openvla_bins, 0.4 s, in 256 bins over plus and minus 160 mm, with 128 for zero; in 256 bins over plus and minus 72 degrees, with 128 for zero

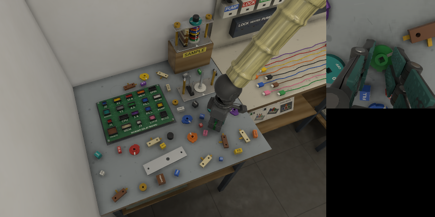R 212 57 950, 3 54 84, -49 74 -46, 27. Base. Camera 1679, -2 -54 -84

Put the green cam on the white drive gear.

128 129 128 128 128 128 21 128 128 128
